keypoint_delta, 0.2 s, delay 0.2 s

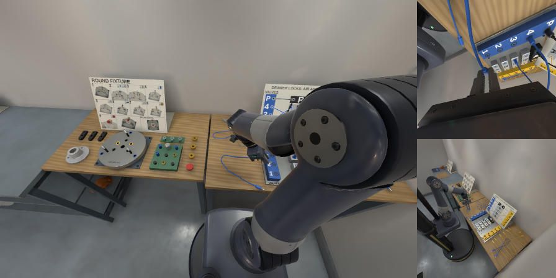R 237 509 307, 59 79 -14, 24 0 97, 12. Base. Camera 662, 0 78 63, 100 0 0

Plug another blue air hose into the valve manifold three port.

R560431520429537514432537488 B500500500
